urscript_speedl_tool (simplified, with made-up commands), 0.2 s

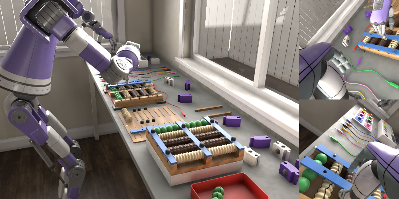R -138 533 1543, 0 100 0, -32 0 95, 26, tips 15 19 124, 15 75 125, 6 44 74, -10 40 66. L -266 415 1755, 0 100 0, -98 0 20, 61, tips 15 -9 124, 21 -85 125, 4 -85 125, -12 -85 122. Base. Camera 611, 0 39 92, 100 1 0

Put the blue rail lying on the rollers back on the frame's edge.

right: speedl(in_tool([0.003, 0.008, 0.044, 0.00, 0.00, 0.00]), a=5)
right: rq_move(202)
right: set_thumb([0.000, 0.020, 0.000])
right: set_index([0.000, -0.017, 0.000])
right: set_middle([0.000, 0.000, 0.000])
right: set_ring([0.000, 0.000, 0.000])
left: speedl(in_tool([0.000, 0.000, 0.000, 0.00, 0.00, 0.00]), a=5)
left: rq_move(93)
left: set_thumb([0.000, 0.000, 0.000])
left: set_index([0.000, 0.000, 0.000])
left: set_middle([0.000, 0.000, 0.000])
left: set_ring([0.000, 0.000, 0.000])
set_base([0.000, 0.000, 0.00])
